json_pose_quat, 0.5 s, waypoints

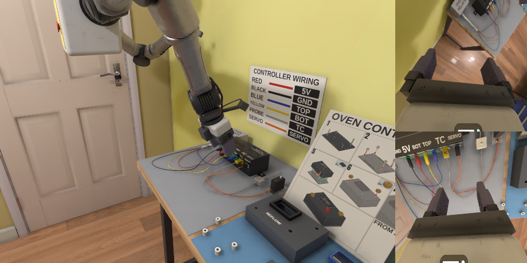R 271 -514 138, 39 0 -92, 0 -100 0, 60. L 426 -11 326, 11 -59 -80, -87 -45 21, 94. Base. Camera -116 -1053 460, 45 81 -38, 87 -49 -1
{"right": {"position": [0.271, -0.514, 0.138], "rotation": [0.001, 0.980, -0.002, 0.199], "gripper": 0.060}, "left": {"position": [0.426, -0.011, 0.326], "rotation": [0.242, 0.825, -0.467, 0.206], "gripper": 0.094}, "base": [0.000, 0.000, 0.000]}

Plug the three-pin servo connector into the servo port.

{"done": true}
